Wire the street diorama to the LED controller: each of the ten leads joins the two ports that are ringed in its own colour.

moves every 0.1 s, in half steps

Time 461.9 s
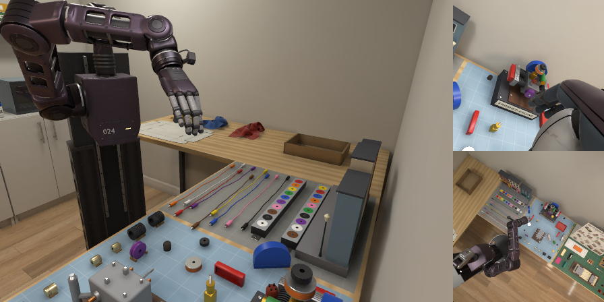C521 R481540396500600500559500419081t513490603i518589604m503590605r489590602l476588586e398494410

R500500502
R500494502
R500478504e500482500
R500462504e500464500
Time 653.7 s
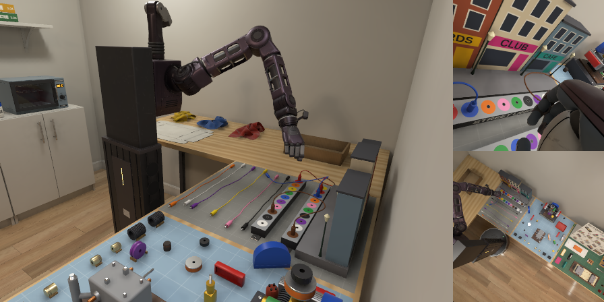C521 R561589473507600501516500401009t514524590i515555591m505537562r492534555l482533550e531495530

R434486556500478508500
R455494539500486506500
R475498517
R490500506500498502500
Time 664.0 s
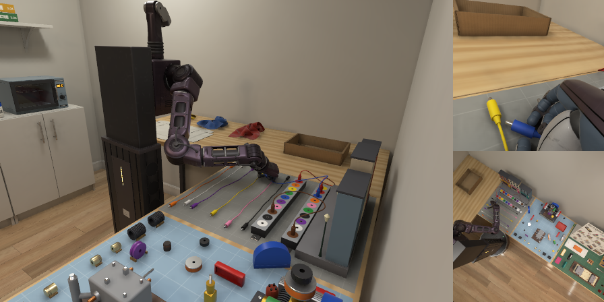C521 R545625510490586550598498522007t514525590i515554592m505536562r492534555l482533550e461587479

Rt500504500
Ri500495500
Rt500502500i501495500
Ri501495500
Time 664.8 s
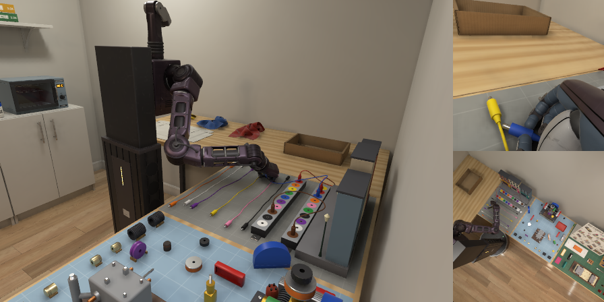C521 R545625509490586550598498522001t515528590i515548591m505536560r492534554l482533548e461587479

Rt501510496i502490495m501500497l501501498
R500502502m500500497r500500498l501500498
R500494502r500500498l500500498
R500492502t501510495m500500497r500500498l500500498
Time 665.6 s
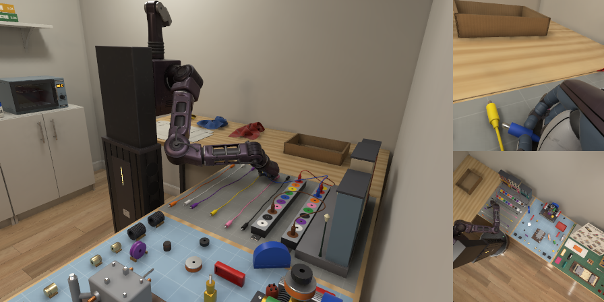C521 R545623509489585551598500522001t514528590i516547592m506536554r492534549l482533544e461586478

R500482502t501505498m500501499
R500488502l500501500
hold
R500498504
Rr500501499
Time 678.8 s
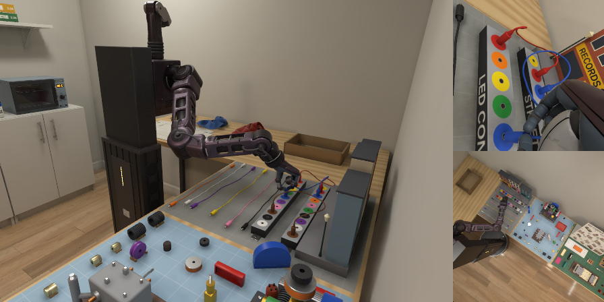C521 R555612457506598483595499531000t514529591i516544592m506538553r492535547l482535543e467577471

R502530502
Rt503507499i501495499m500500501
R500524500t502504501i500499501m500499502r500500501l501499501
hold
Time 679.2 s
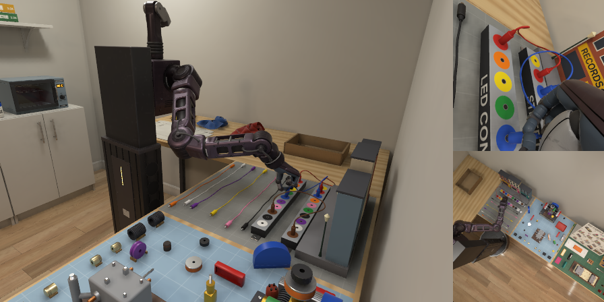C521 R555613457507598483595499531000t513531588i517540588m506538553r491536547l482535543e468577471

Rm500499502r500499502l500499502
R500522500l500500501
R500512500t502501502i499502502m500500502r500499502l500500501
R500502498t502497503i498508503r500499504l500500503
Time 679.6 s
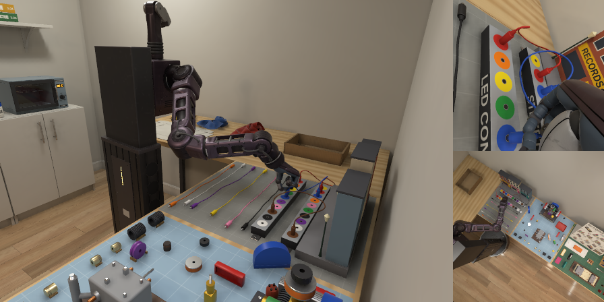C521 R555613457506598483595499531000t513532588i517541589m506537556r491535550l482534545e467577471

R498496498t502493503i498512503m499500506l500499505
R494492498i498512503r500500502
R494492498t501493502i499511502r500500502
R496494502500500500500t500498501i499504501m500500502
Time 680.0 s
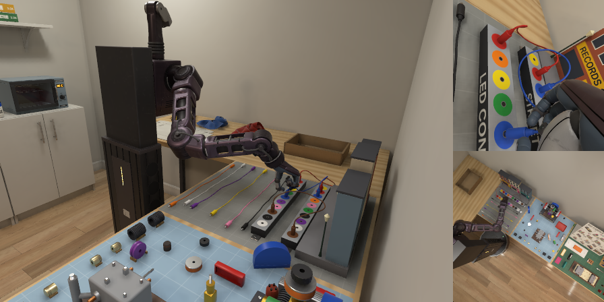C521 R554612456506598483595500531009t515525591i515555592m505537561r491534554l482533550e466576471

Ri500501500r500500502
Rt500501500i500498500
R500498502r500500501
R504498500
R506500498l501499500
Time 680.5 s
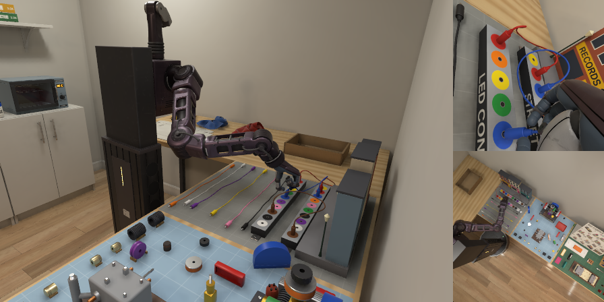C521 R555612456505598483595500531008t515525591i515554592m505536562r491534555l482533550e467576471

R508500498
R508498498
hold
R502500502
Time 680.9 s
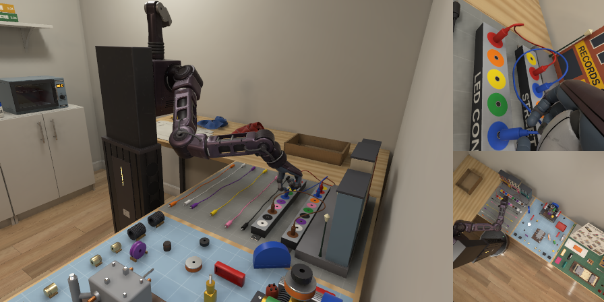C521 R556612455505598483595500531007t515525591i515554592m505536562r491534555l482532550e468576470

hold
hold
Rt500504500i501495500
hold
Ri501495500
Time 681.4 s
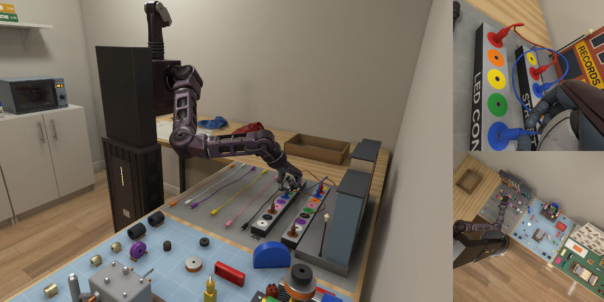C521 R556612456505598483595500531002t515528591i516550592m505536562r491534555l482532550e468576470

R500498502i500495500
Rt500502500i500495500
Rt500503500i500495500
Rt500504500i501495499
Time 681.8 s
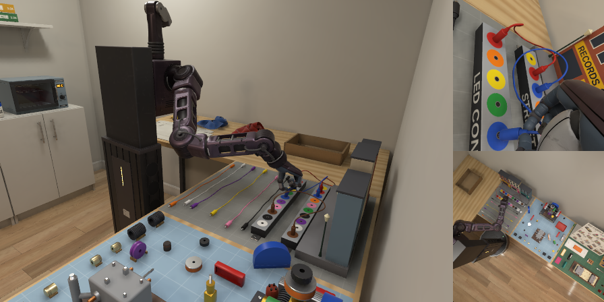C521 R556612455505598483595500531000t515530591i515545593m505536562r491534555l482532550e468576470

Rt500505499i500500499
Rt500503498i501496498
Rt500506496i501493496m500500498r500500498l500501498
Rt501508495i502490494m500500497l501500498
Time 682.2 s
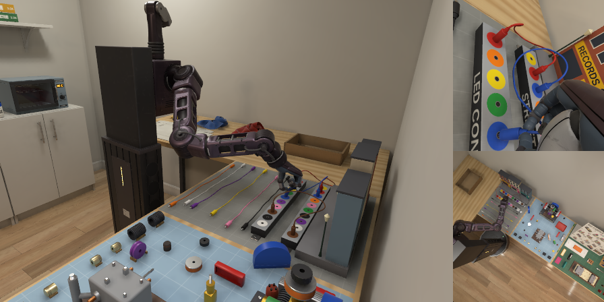C521 R556612455505598483595500531000t515531591i516545592m505536562r491534555l482533549e468576470

Rr500500498l501500498
Rm500500497r500500498l501500498
Rr500500498l500500498
Rm500500497r500500498l500500498
hold
Ri502491495m500500497r500500498l500500498
hold
R498500502
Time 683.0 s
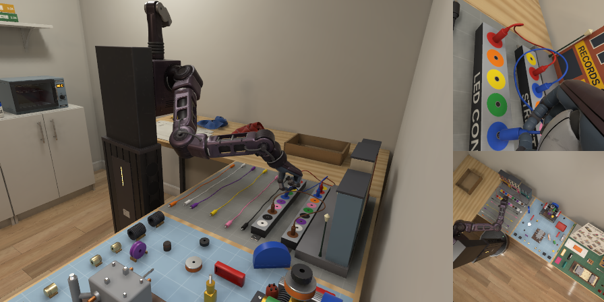C521 R556612455505598483595500531000t515530591i516545592m505537555r492534550l482533545e468576470

R496504504m500501498r500501498l500501499
R492508506
R494514506
R498522504
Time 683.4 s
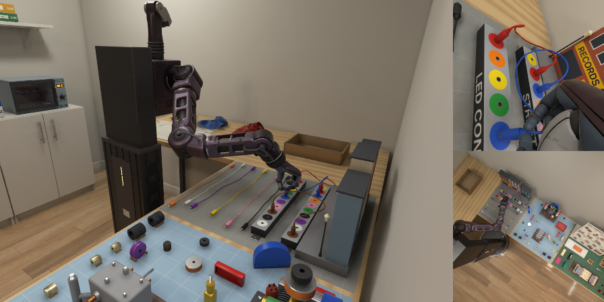C521 R555612456506598483595499531000t514530591i516544592m505538553r492534548l482534544e468576471

R500528502
R500530502r500501499l500501499
R498530502
hold
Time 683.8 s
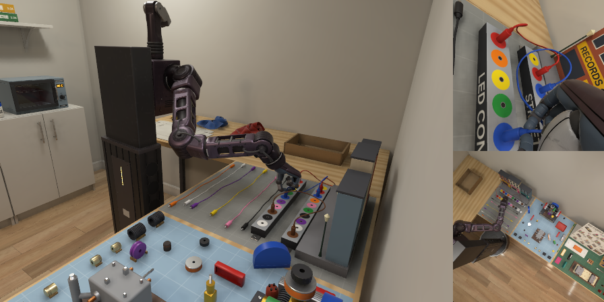C521 R556613456506598484595499531000t514529589i516544590m505538553r492535548l482534543e468577471

hold
R500522498
hold
R500524498
R498524500
hold
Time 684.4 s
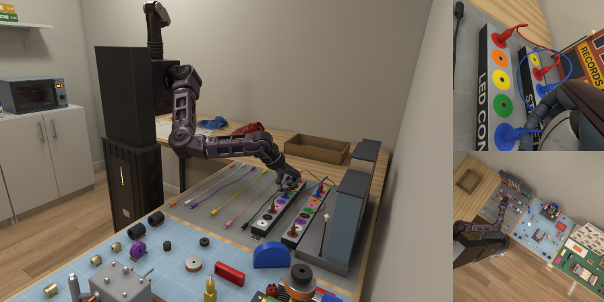C521 R555613457506598484595499531000t514529589i516544590m505538553r492535547l482535543e468577471

R498526500
hold
hold
hold
hold
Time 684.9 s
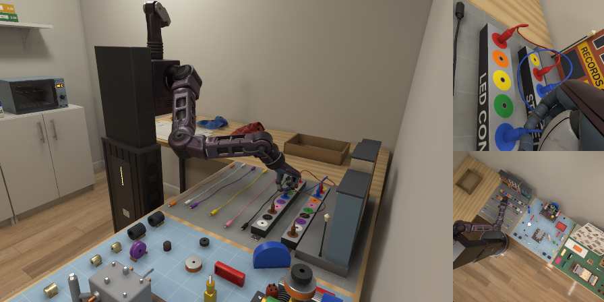C521 R555614457507598483595499531000t514529589i516544590m505538553r492535547l482535543e468577471

hold
R498526500
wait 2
R498526500
R498526502
hold
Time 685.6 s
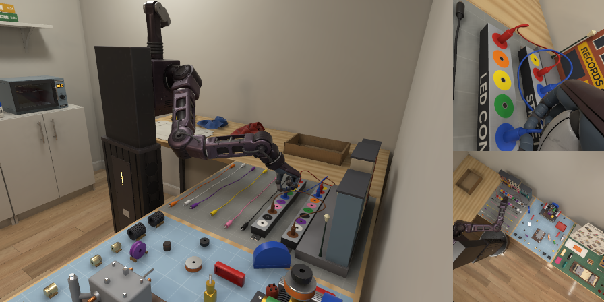C521 R555614457507598483595499531000t514529589i516544590m505538553r492535547l482535543e468577471

R498526504
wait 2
R498514504t502509498i501494498
R498502504t501504499i500500501m500498503r500500501l501499503
R498496502t501498500i499507501m500500505r500499505l501498506
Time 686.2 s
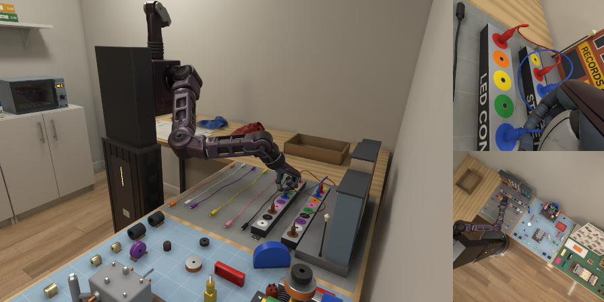C521 R555613457505599484595500530000t514529590i516544590m505537553r492535548l482535543e468577471

R498490502t501496500i499510501m500499506l500499504
R500476496t500495501i498511501m500500505
R498464490i499505501m500500505r500500502l500500501
R484448492
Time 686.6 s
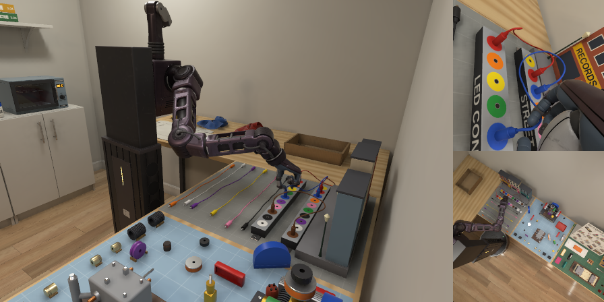C521 R555609455505598483595500531008t514525590i515555592m505536560r492534552l482533547e467575470

R470440499r500500502l500500501
R466448503l500500501
R474466505r500500502l500500501
R488484504
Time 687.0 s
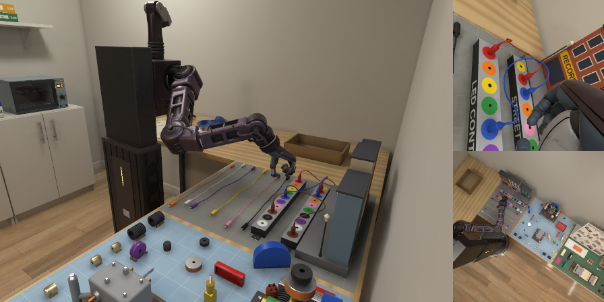C521 R549599455506598483595500530009t514524591i514555592m505537562r492534554l482533549e462571467

Rl500500501
hold
hold
hold
R502498502498500498500
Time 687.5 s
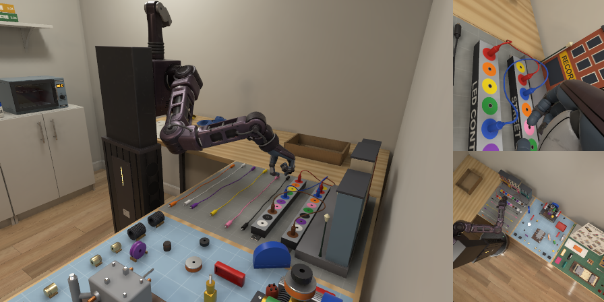C521 R549598455505598483595500531009t514524591i514555592m505537562r492534555l482533550e462571467

R506494496494502492500l501500500e504518510
R508486488490504486500e503534520
R509480480487506478500e505544530
R507476472481510473500e505556540
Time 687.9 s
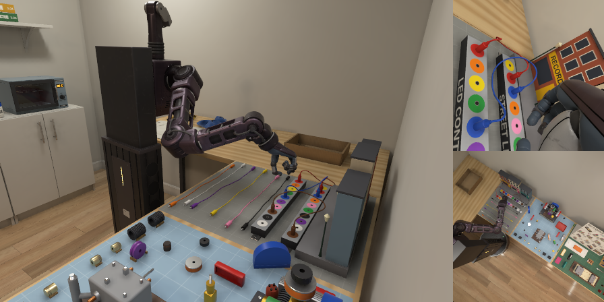C521 R550596453512597479596494529009t514524591i514555592m505537562r492534555l482533550e462577471

R501474462475518469500e508566552
R488476452471526469500e512574566
R468482445471532473500e517574581
R446494442471540479500e523574593
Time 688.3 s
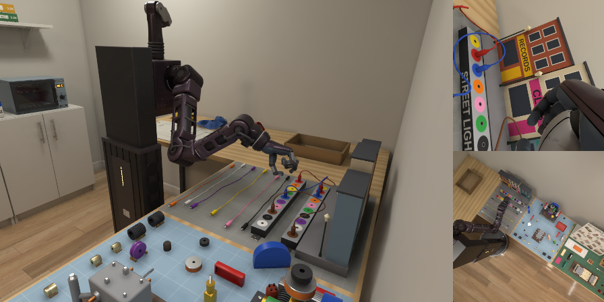C521 R550591443528587459596477518009t514524591i514555592m505537562r492534555l482533550e465591484

R424512444472548487500e527570605
R405532455478552497500e533562611
R389550470484554507500e536552615
R382562490489552518500e536538615
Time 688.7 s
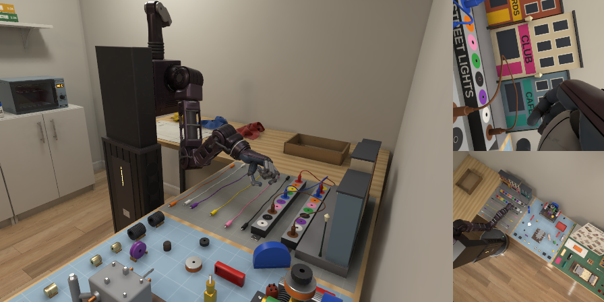C521 R529596430512575435595472485009t514524591i514555592m505537562r492534555l482533550e471605507

R382570508495550524500e537526611
R389570527501542526500e535514603
R403564537505534526500e531506589
R419556541507528526500e528500575
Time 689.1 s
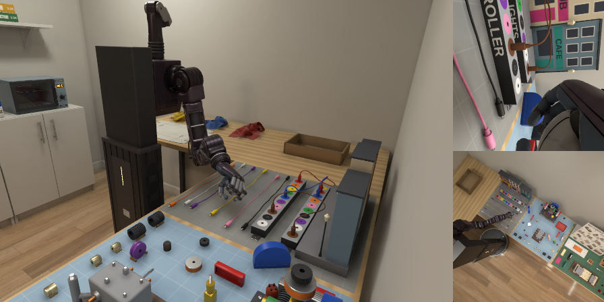C521 R504611435479574437589488456009t514524591i514555592m505537562r492534555l482533550e478608529

R441540536505520522500e520498555
R461526527504512514500e515498534
R482512513502506506500e507498516
hold
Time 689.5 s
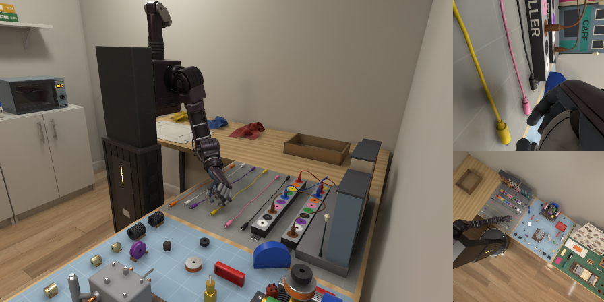C521 R495617440464573442585499447009t514524591i514555592m505537562r492534555l482533550e480608537

R500498502
hold
hold
R500502500
R498508500
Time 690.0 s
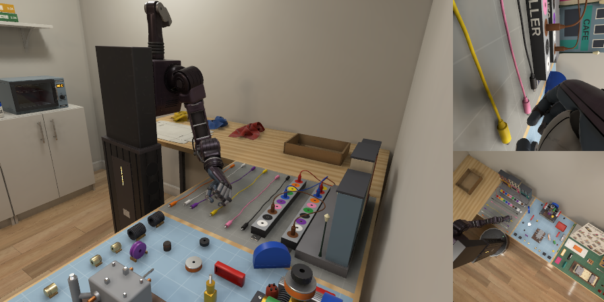C521 R495617440464573442585499447009t514524591i514555592m505537562r492534555l482533550e480608537

R496520498
R496528496
R498530496
R500526500
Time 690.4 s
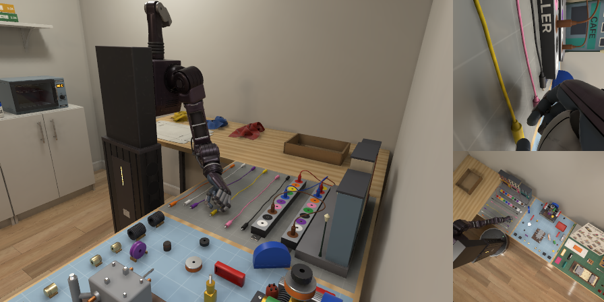C521 R494622439464573442585499447009t514524591i514555592m505537562r492534555l482533550e479608538

R500520502
R500512504
R500506502
R500506502502498502500t501500500
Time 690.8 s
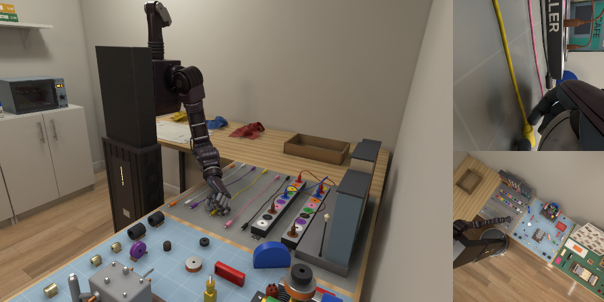C521 R494625439464573442585499447009t514524590i514555592m505537562r492534555l482533550e478608538

Ri500499500
R500506502502500500500t501501500
Ri500498500
Rt501504500i501495500
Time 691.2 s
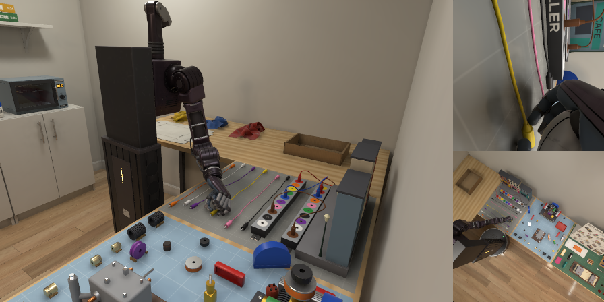C521 R494625439464573442585499447009t514524590i515555591m505537562r492534555l482533550e478608538

hold
hold
Ri501495500
Rt500502500
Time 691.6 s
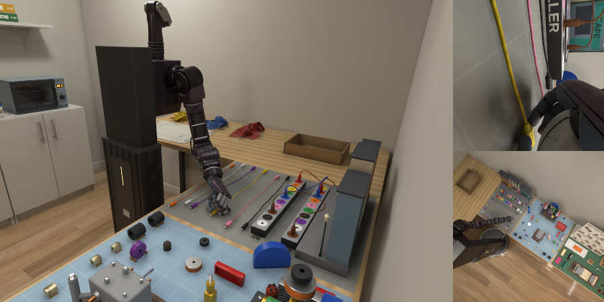C521 R495625439464573442585499447005t514527590i515553592m505537562r492534555l482533550e478608538

Rt500497500i500495500
Ri501495500
Ri501494500
hold
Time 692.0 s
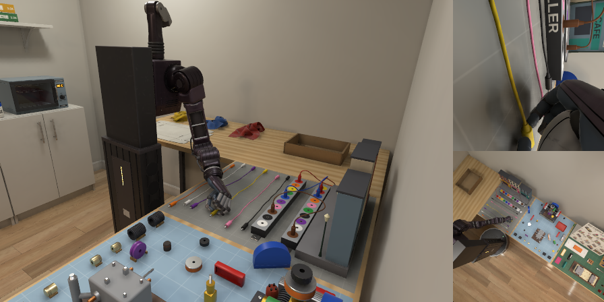C521 R495625439465573442585499447006t514525590i515551592m505537562r492534555l482533550e478608538

Rt501503499i501497498
R496508504t501508498i501493496m500500498r500500498l500500498
Rt501511496i502490494m500500497
Rr500500497l500500498
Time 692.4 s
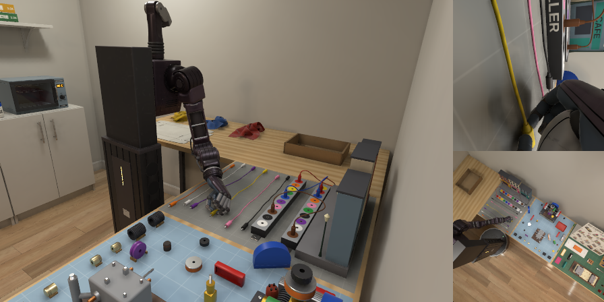C521 R494625439464573442585499447003t514528589i515549591m505537561r492534554l482533549e478608538

Ri502491496m500500497l500500498
R498504504r500500498
Rm500500497r500500498l500500498
R498502504t501508496i501490495r500500498
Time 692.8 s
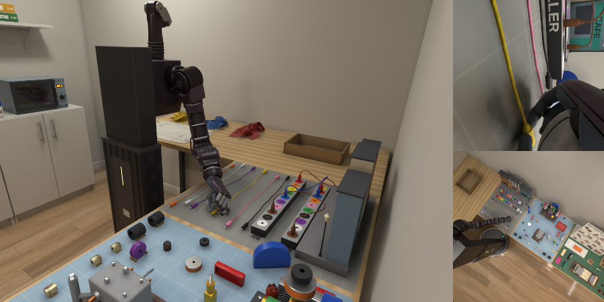C521 R494625439464573442585499447002t515529590i516549591m506537557r492534551l482533546e478608538

R498500504
R500496504m500500498r499500498l500501498
R500488502
R500480502t501506498i501493497m500500498r500500498
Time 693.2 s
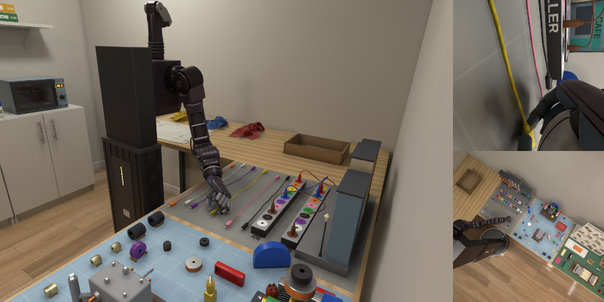C521 R494624439464574443585500447002t514528590i515549591m506537555r492534549l482534545e478608538

R498474502t501503499i501495498m500501498r500501498l500501499
R498480502r500501499
R500490502
Rt500504498r500501500
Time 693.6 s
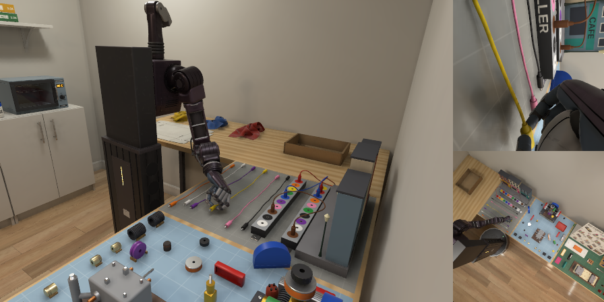C521 R494620439464574442585500447003t515528590i515548592m506538553r492535548l482535543e478608537

hold
hold
R504494504502502498500t501507497i501494497
R512486506506508496500i501493497
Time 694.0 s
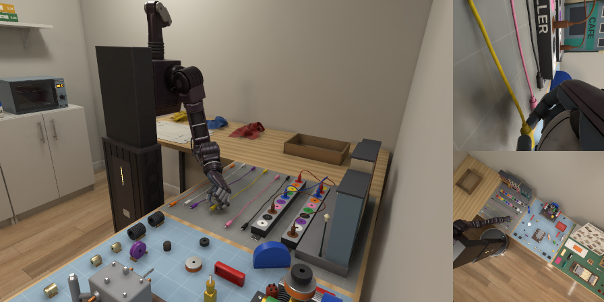C521 R495620440464574443585500447003t515528590i515548592m506538553r492536548l482535543e479608537

R528472513510514492500t501508496r500501499e564484496
R541460519516522489500i502492496
R549452524518526485500
R551448526521528483500e614442500
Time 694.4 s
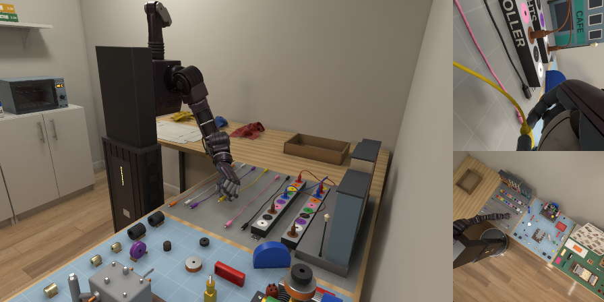C521 R503613443463582457576500435003t515528590i516548592m506538553r492536547l482535543e495603536

R549448526519528483500e628420508
R551448526519530481500t501509496i500492495e628404512
R551452526519530479500t501508497i500492496e612396516
R553456526517528479500e593392519
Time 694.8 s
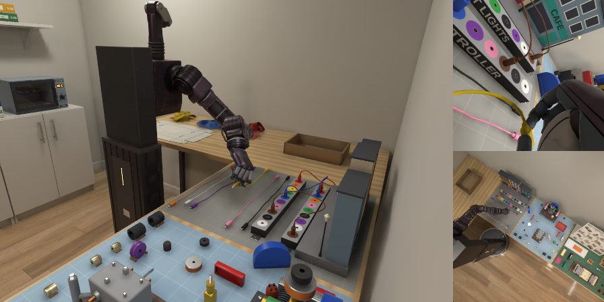C521 R513604448468591474562500422003t515528590i516548592m506538553r492536547l482535543e521584538

R553462526515528478500e575392524
R555466528513528478500e559398526
R557472530513528476500t501509496i501492495
R563476532511528474500t501508496
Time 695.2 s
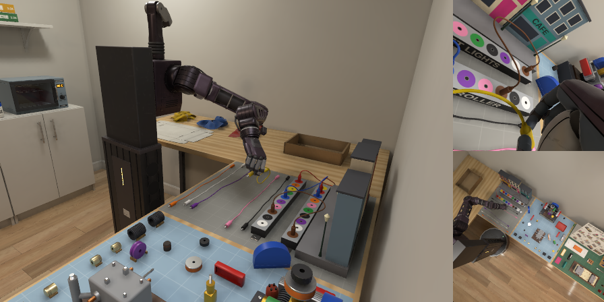C521 R526596455481598491543500410003t515528590i515548592m506538553r492536547l482535543e534564543

R565480532509528474500t501509496
R567486534509528474500t501511495i502490494
R567490534509528474500t502513494i503489493
R567490534507528472500t502514493i503487492
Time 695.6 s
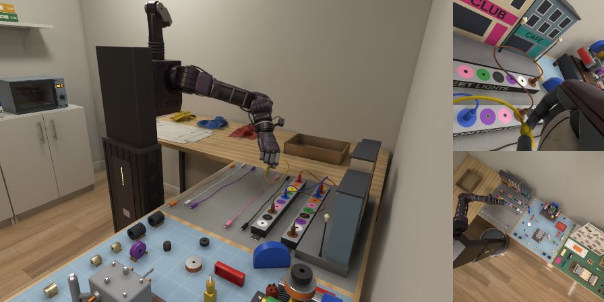C521 R541592462499600500523500403003t515528590i515548592m506538553r492536547l482535543e536555550

R567490534503528472500t502516491i503486490
R567492534503528472500t503517490i504484489
R567492534501528472500
R565492536501528472500t502517490
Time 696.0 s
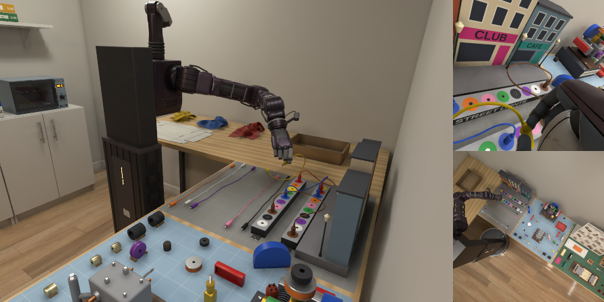C521 R557591469519598500502499400003t515528591i515548592m506538553r492536547l482535543e535549558

R567492536499528472500
R567490536497530472500e487502530
R565494534495530474500e485516526
R563498532495528474500e487520518
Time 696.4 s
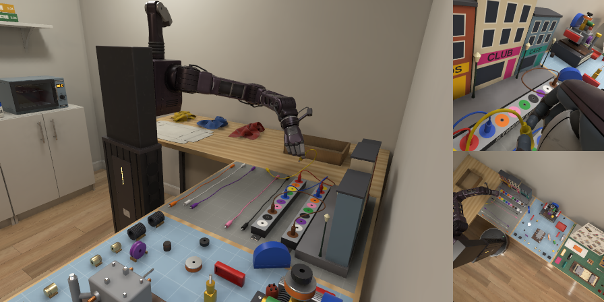C521 R570589475535593493483499401003t515528591i515548592m506538553r492536547l482535543e532549565

R559502530495528472500
R553506526493530472500
R547516521491530474500t501512494i502489493m500500499l500500499
R542524515489528474500t501508496i502492496
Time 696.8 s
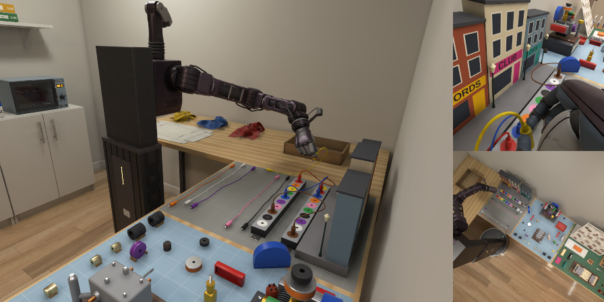C521 R584591481551583477461499408002t515528591i516548592m506538553r492536547l482535543e530555567

R536534509487528474500
R532542505487530476500i499492495
R526550501489528478500
R522558497489522480500
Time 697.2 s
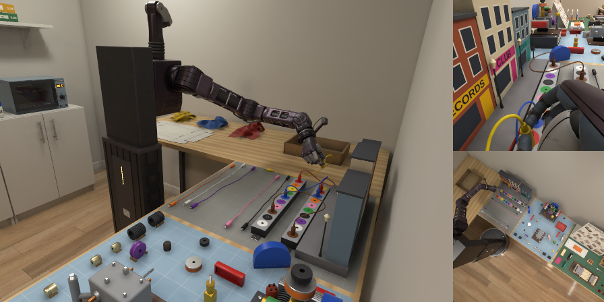C521 R592598482557573461444498417002t515528590i516548592m506538552r492537547l482535542e527568561

R514558494492516486500
R508550496
R502534498500502498500t501509496
R500524498
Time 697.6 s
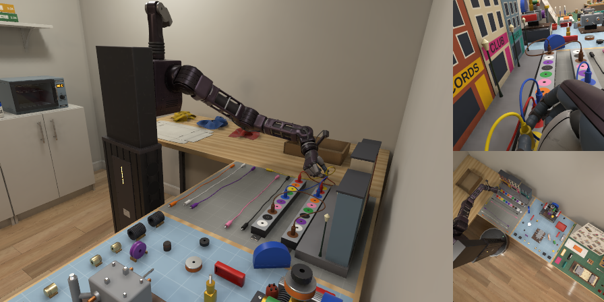C521 R595609481558566452437499422003t515528590i516548592m506538552r492537547l482535542e525574553

R500512498
R498504500500500500500
hold
hold
